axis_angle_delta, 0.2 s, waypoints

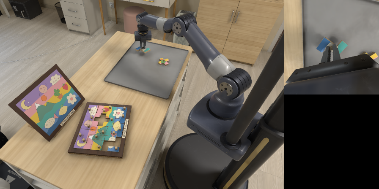R 739 -110 863, 10 -9 -99, -65 -76 1, 10. Base. Camera -101 755 1645, 48 -49 -72, -72 -70 0

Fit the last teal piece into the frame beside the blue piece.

position: -1.3 2.2 2.2; rotation: 0.00 0.01 -1.00 4.5; gripper: 0.0
base: 0.0 0.0 0.0
